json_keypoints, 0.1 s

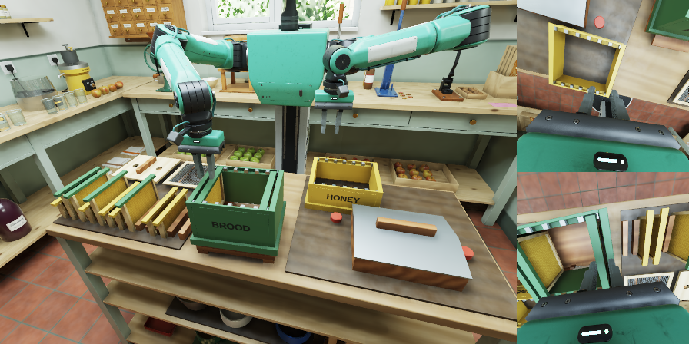R 741 -97 220, 0 0 -100, 7 -100 0, 22. L 464 214 261, 0 0 -100, 8 -100 0, 30. Camera 1273 218 587, -81 -25 -52, -28 96 -4
{"right": {"points": [740.9, -97.1, 339.8, 739.9, -76.4, 219.7, 743.0, -118.4, 219.8]}, "left": {"points": [464.0, 213.6, 380.9, 466.2, 189.1, 260.9, 462.4, 238.8, 261.0]}}

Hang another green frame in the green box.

{"right": {"points": [740.0, -130.1, 346.9, 738.8, -105.4, 226.8, 742.0, -155.3, 227.0]}, "left": {"points": [463.8, 213.5, 381.0, 466.1, 189.0, 260.9, 462.2, 238.7, 261.0]}}
